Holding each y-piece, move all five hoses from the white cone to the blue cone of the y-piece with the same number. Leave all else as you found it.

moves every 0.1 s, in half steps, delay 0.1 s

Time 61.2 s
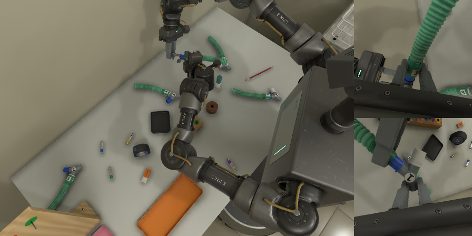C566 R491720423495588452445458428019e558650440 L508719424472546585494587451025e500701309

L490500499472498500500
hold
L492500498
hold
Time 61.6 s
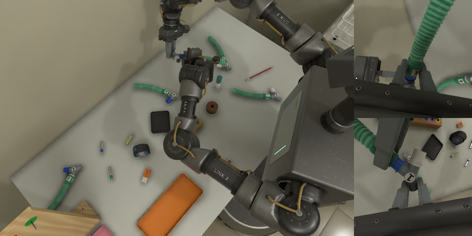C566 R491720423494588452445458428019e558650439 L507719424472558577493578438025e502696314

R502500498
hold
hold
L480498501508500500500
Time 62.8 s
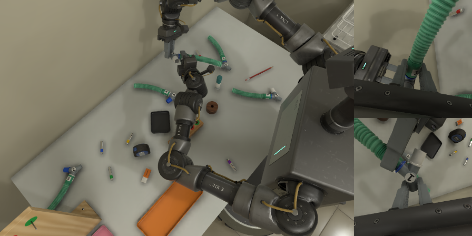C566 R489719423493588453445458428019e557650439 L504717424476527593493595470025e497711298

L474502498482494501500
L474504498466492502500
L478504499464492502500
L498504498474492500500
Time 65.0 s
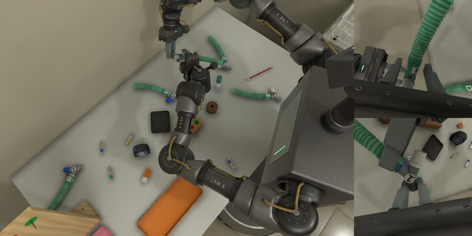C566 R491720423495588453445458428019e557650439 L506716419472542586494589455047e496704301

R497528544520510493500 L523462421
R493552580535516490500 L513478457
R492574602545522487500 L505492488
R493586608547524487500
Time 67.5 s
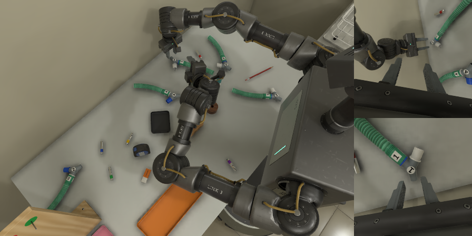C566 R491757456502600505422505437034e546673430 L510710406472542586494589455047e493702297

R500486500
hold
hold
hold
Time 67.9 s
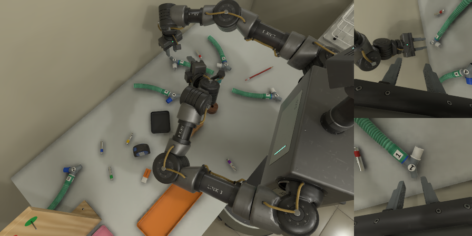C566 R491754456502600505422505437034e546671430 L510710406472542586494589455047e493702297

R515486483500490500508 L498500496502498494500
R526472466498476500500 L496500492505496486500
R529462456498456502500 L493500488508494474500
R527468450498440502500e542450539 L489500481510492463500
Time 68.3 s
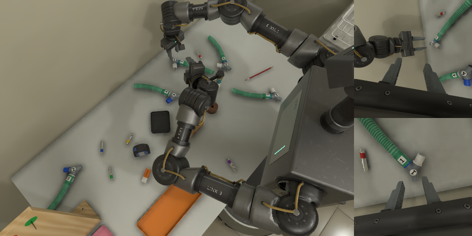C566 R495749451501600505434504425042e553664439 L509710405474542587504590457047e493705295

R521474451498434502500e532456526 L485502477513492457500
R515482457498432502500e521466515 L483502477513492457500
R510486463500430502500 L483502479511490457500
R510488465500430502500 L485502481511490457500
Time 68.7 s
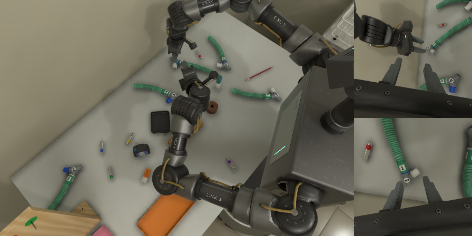C566 R498746442498600504471503405042e558658442 L506710401481542589530589465047e493709290

R508490464500430502500 L485502479509490456500
R506492464500432502500 L485502477509492456500
R504492466502432502500 L485502477507492456500
R504492468504432502500e504478496 L485502479507490456500
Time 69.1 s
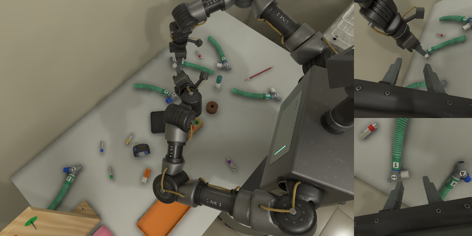C566 R500743434494600503526504404042e561653444 L503711396489541590562574474047e493715283

R504494468504430502500e502478494 L485500479507490454500
R504496468504430502500e502480494 L485502479505492454500
R504498470504432502500e504492500 L485502479503492456500
R502496470504432502500e504502504 L485502479503492456500
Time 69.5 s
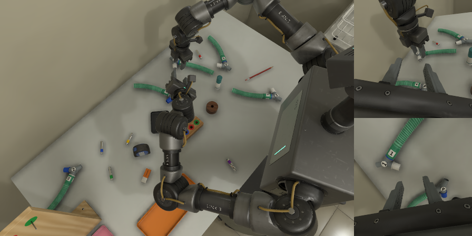C566 R501743428491600502569508428042e561649443 L500711392496540591584551481047e493718279

R502498472504434504500e502500502 L487502479503492456500
R502498472506432504500e500490496 L485502479503492456500
R502498470508430504500e498484492 L485500477501492456500
R500500470508432504500e498486492 L485502477499492456500
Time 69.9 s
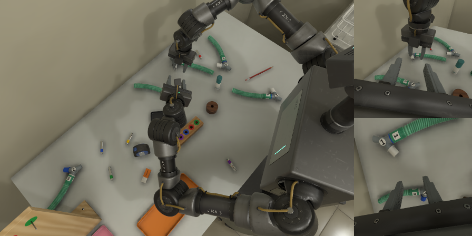C566 R501742423488599501592512464042e562648443 L497711388503539592596526486047e494720276

R500502472508432504500e496488492 L485502477499492456500
R500502474508432504500e496488492 L485504479499492456500
R502502472508432504500e498498498 L485500479499492456500
R500502472508432504500e498506500 L485500477497492454500
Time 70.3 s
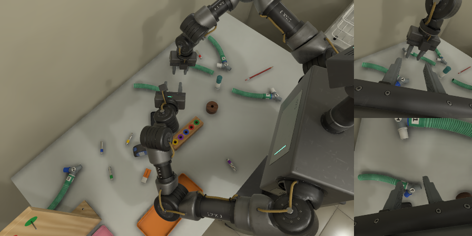C566 R501743417485599500598515513042e561645441 L494712384510538592599494492047e494722272

R500504472510432505500e496506498 L485502477495492454500
R498504474512434505500 L485502479495492456500
R500506472512432507500 L485502479495494456500
R500506472512432507500 L487500477495494456500
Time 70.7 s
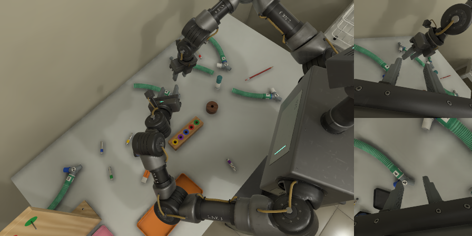C566 R500744410481598499576515563042e560646440 L490712378518537591591458499047e493722269

R499508476512434507500e494510500 L487500477493494457500e491488477
R497510476512434505500e494512500 L485502479491494457500e487482475
R497512476514432505500 L483502479491494455500e487482475
R498514472514432507500 L485502479491494455500e489484475
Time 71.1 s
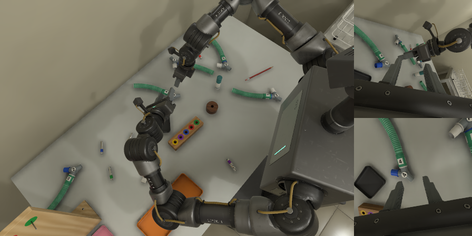C566 R500745406478598498542512590042e559647439 L488712374525535590576435505047e492721266

R498520472514434507500 L485500477491494457500e491484479
R497526476514436507500e488526499 L487500477489494457500e491484481
R499530482512450505500e490536503 L489500483490496467500e493486484
R499532490508466504500e492530502 L493502490493498480500e495488488
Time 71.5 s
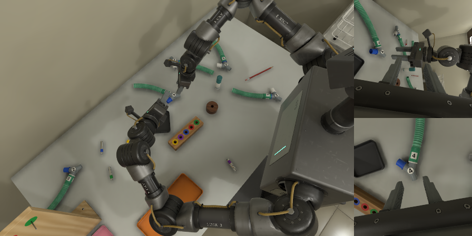C566 R499751400475597497494502600042e556651438 L485713369532533589550415514047e490717261

R500522494504482502500 L496500496497498490500e496492492
hold
hold
hold
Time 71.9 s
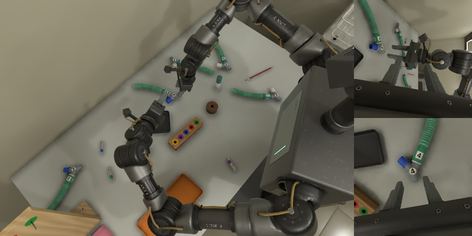C566 R499754399474597496486500599042e555653437 L484713369533533589546413516047e489715260

L500500500
R500512500
R500536500e496538508
R502554500e493560512
R500556502
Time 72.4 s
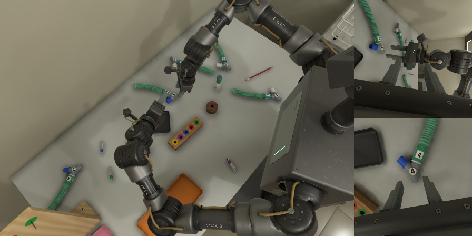C566 R500758399474597496486500599042e554659439 L484713369533533589546413516047e489716259

R500546502
R500532500
R502518498500500500460
R500506500500500500460
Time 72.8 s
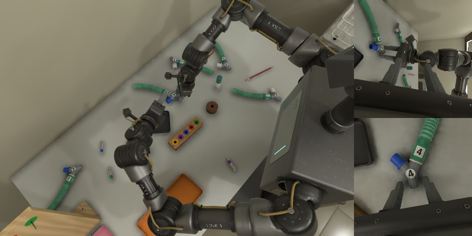C566 R499766400475597496486500599042e553665439 L484713369533533589546413516047e489715259

R500502500500500500460
R500500500500500500469
hold
hold
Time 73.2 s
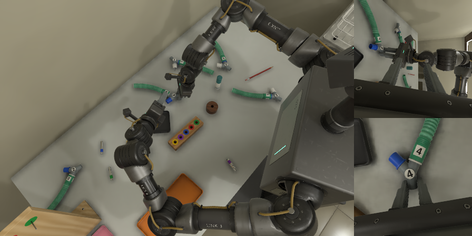C566 R499767400475597496486500599019e553666439 L484713369533533589546413516047e489715259

R500486500
R500460500
R500426494500498504500
R501398488498496508500
R502384472495488518500e537428516
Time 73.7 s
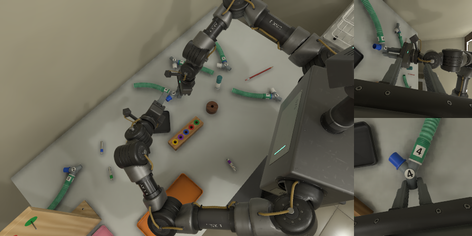C566 R499760399474596496485500599019e554660439 L484713369533533589546413516047e489715259

R501384454492480530500e547436525
R500394438489472541500e550456531
R499406426489468551500e544484533
R500426430491472550500
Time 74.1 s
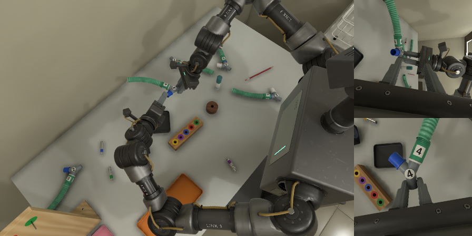C566 R499736391456589487473500596019e563648444 L484713369533533589546413516047e489716260

R501450444494480540500
R500474466497488524500
R499490484497494512500
hold
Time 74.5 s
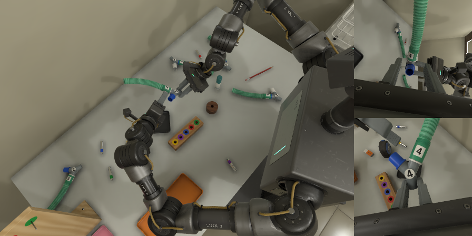C566 R500725379436573475458494591019e568649449 L484713369533533589546413516047e489716260

hold
hold
L507504518500502500500
L512510539
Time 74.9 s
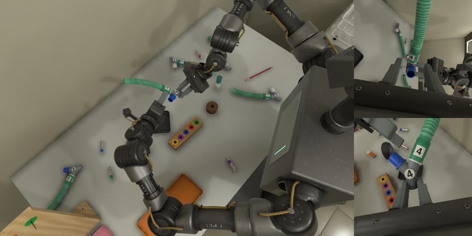C566 R500725379435572474458495591019e568650449 L484713369533533589546413516047e489716260

L517514553498502500500
L519516553498502500500
L517514543
L510512529
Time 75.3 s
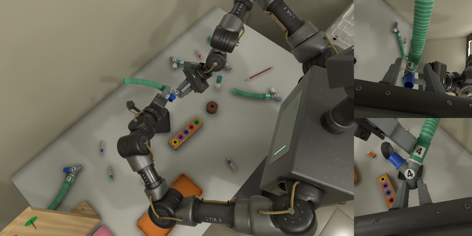C566 R500725379435572474458495591019e568650449 L487715378534534588546413516047e490716268

L505506514
hold
hold
L502500498500500500460
L502500498500500500460
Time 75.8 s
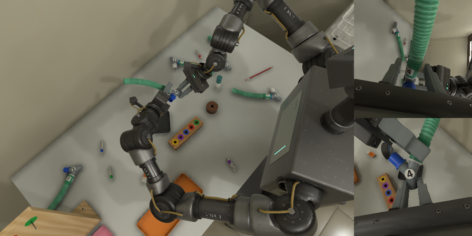C566 R499725379435572474458495591019e568650449 L489717382534534588546413516047e491716271

L500500500500500500460
L500498500500500500467
hold
L500498500
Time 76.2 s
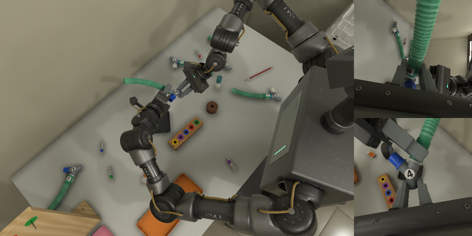C566 R500725379435572474458495591019e568650449 L489717382534534588546413516025e491716271

L498498500
L490494501
L482490505
L476488505500500500500
L470486506
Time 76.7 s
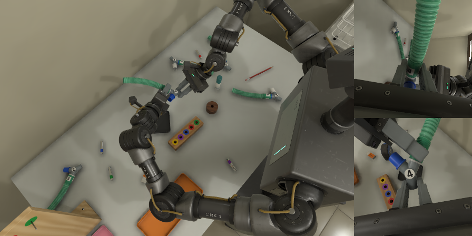C566 R499724379435571475459495591019e568650449 L488716382535534587546413515025e490715272

L468484504
R516508495502496496500 L468482504
L470484502
R504500498 L484490501
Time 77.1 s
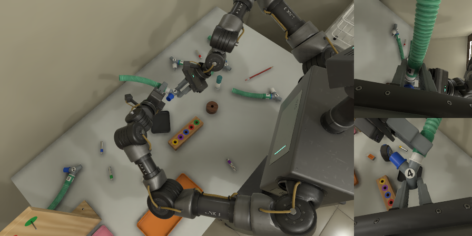C566 R499725379435572475459494591019e568650449 L484714384535534587546413516025e489711273

hold
hold
hold
hold
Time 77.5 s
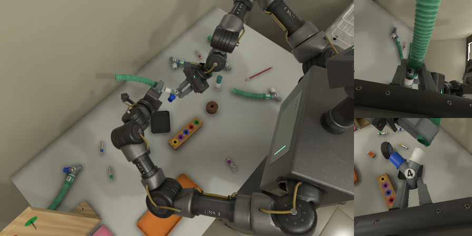C566 R500725379435572475458494591019e568650449 L481713384535534587546413516025e488709274

R500500496494510498500 L500500498502496500500
R500500494488524495500 L498498494506490500500
R502500492480538493500 L497498488508484500500
R503498488476546493500 L497496484510480499500
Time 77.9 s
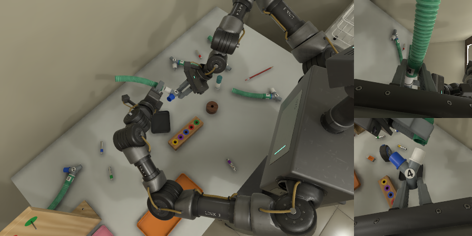C566 R500725378434572479472503596019e565648446 L481713383529532590545412516025e489714271

R503498488474552492500e461464446 L499498486512478497500
R501498488475554490500e460456437 L501500486514476493500
R501498488475552490500e462458434 L501500486515476491500
R499498490475550490500e468462436 L501502486515478489500
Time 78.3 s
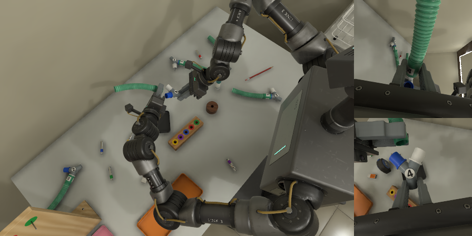C566 R500725375433573488505520598019e560643438 L481713380516523596540410515025e493723266

R498496492480542493500 L501502488511482491500
R498498494486530495500 L502502492508488493500
R500498498492516498500
L502500500502498498500
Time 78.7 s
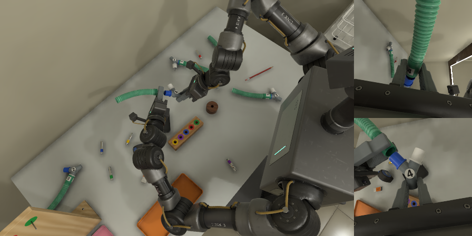C566 R500724374434575497531531590019e554636427 L481713378507516598533406513025e499732261

hold
L500500500
hold
R500500498 L502502500500500498500
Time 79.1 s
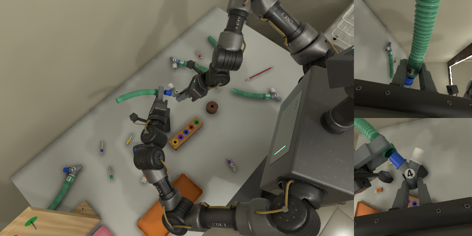C566 R500724374434575497532531589019e554636426 L481713378506515599532406513025e500733261

L506506502500498496500
L508506502502498494500
L508506502
L508502500500500500500
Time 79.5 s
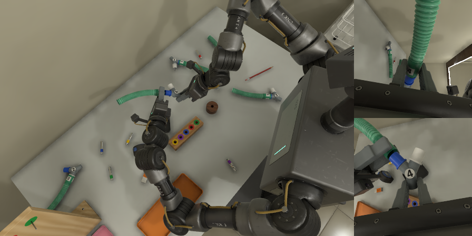C566 R500724374434575497532532589019e554636426 L482714378506514599529405512025e501735261

L508498500
L506496500498500506500
L506498502497502512500
L506500502497502518500
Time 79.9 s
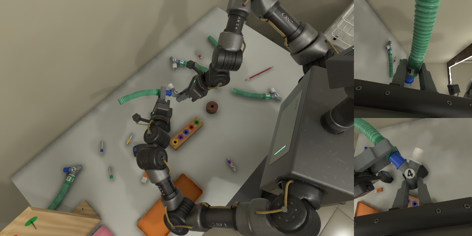C566 R500724374434575497532532589019e554636426 L484714378505515599532406513025e501735261

L508502502497502524500
L510506503487498519500
L512510503472488506500
L510510501470486498500
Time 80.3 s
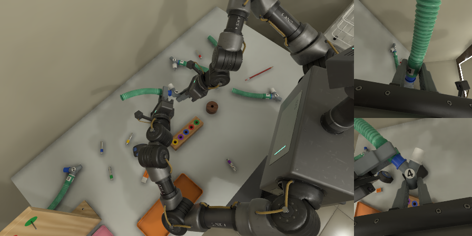C566 R500724374434575497532531589019e554636426 L485715379502523597543412520025e500733261

L508506500482492499500
hold
hold
L520508503506504500500
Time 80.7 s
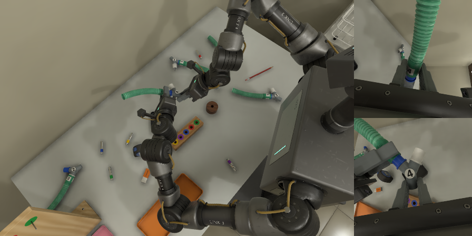C566 R500725374435576497532531589019e554636426 L485716379496533594542415532025e496728263

L534514506514508503500
L538514506524514505500
L532510506530520506500
L526510504532524504500
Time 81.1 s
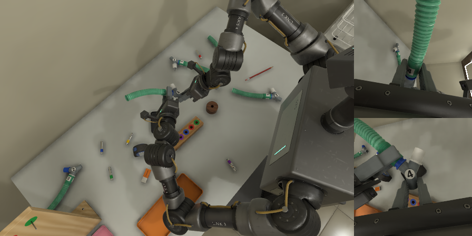C566 R501725374436577497533531589019e554636426 L489716379500522598546413519025e501734262

L524510503532524504500
L524510503530522504500
L526510506522516501500
L524512505500506498500
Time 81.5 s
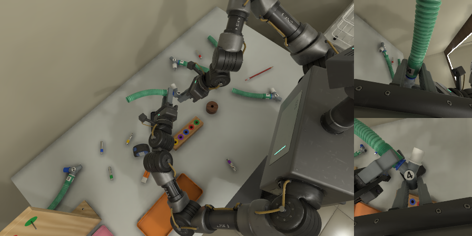C566 R502726374437577498533530589019e553636426 L490716379512498599550414493025e508743260

L522514505480496495500
L522516505468492494500
L518516505466490494500
L498504502476492497500
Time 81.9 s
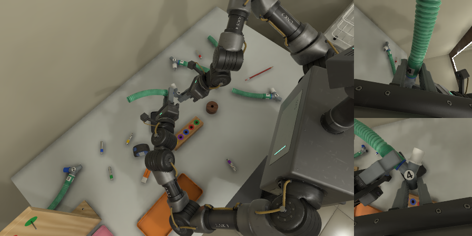C566 R502725374436577497533531589019e554636427 L490717379504514599547412510025e505739260

L480492499
L482492499496500498500
L488496497
hold
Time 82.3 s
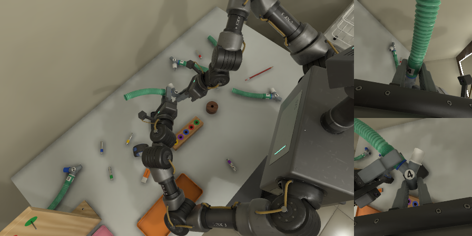C566 R499724374434575497532532589019e554636426 L488716379504518598546412515025e502736261

L496498500
hold
L498500500
L502500500
L504502500500500500522
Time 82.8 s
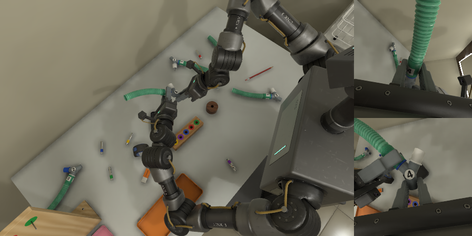C566 R499724374434575497532532589019e554636426 L488716379504518598546412515025e502736261

L502500500
hold
hold
hold
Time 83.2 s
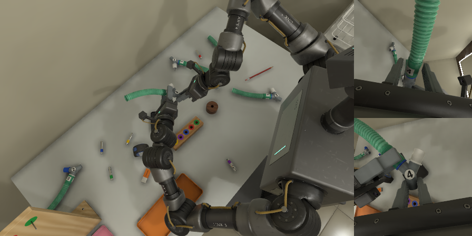C566 R500724374434575497532531589019e554636426 L488716379504518598546412514047e502736261

hold
L501498484
L499492456
R500500500 L495484420
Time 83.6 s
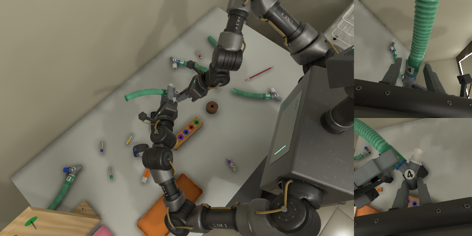C566 R500724374434575497532532589019e554636426 L488716377503518598546412515047e502736260

R500500500500502498500 L491478391
R497508510497510490500 L487474381
R496522526493522478500 L487476391
R493540546494536466500 L489482423
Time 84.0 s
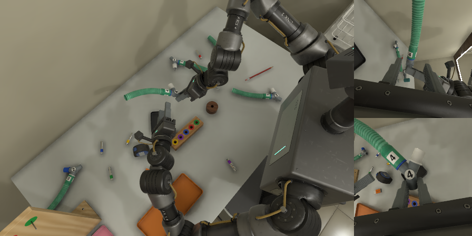C566 R499726376440580500541531586019e554636426 L485711352503518598546413515047e502733237

R492558558495546458500 L494490466
R492576564497554454500 L498498492
R492592564499556454500
R495604554502548460500e452568465
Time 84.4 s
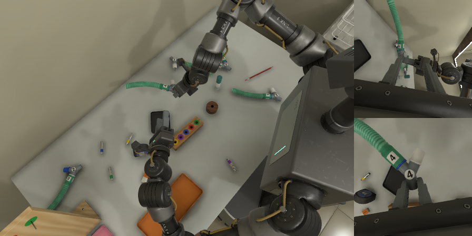C566 R498739387466593512572517568019e550641424 L485709348503518598546412515047e502732233

R496612538504534472500e456578467
R497602520503520486500e467572476
R501584510
R500554502
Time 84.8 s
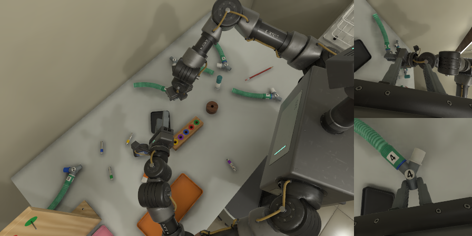C566 R497760394487598518587502550019e541656418 L484710348504518598546412515047e502732233

R502534500502500502500
R500518498502500502515
R500508498500500500500
hold
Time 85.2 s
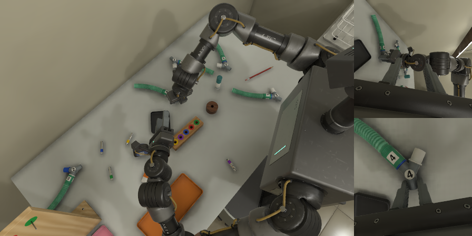C566 R497767394486597519587502550020e539663417 L485710348504518598546412515047e502732233

hold
hold
hold
R500490500
R500476502
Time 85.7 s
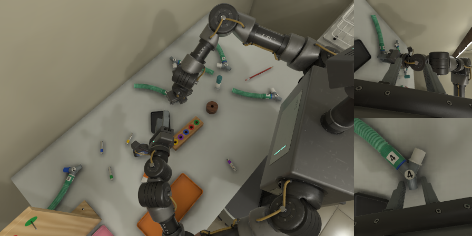C566 R497767394487597519587502550034e539662417 L485710348504518598546412515047e502732233

R500456500
R500434500
R500414500
R500402500
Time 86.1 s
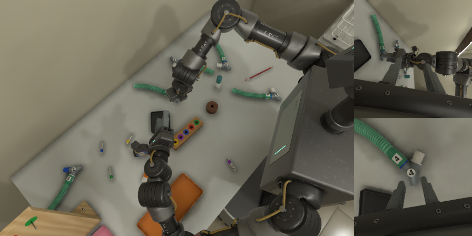C566 R497757394487597519587503550034e542654418 L485710348504518598546412515047e502732233

R500404500e522428497
R502418500
R502444500
R500474500
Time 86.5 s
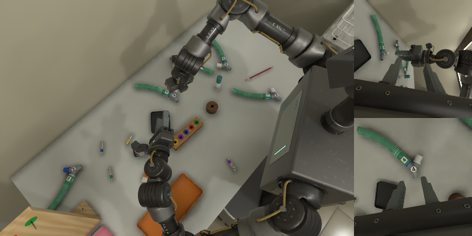C566 R497738394486597519587503550034e546641418 L485709348504518598546412514047e502732233

hold
hold
hold
B501500499
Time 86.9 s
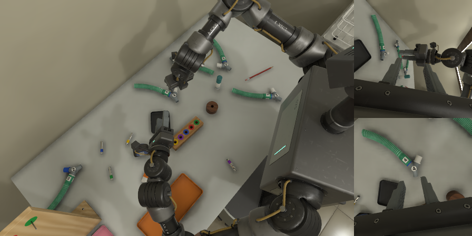C566 R497736394487597519587502550034e546641418 L485710348504518598546412515047e502732233

B504500491
B510500475
R500502504 L500502506 B517499457
B523499444
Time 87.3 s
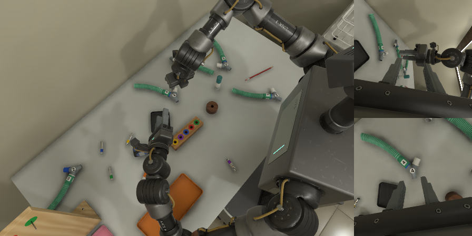C566 R498736398487597519588502547034e548641421 L484709352507518598547413513047e498732237

R502504508 B526499437
B527498434
L502498500 B525498436
B522499445
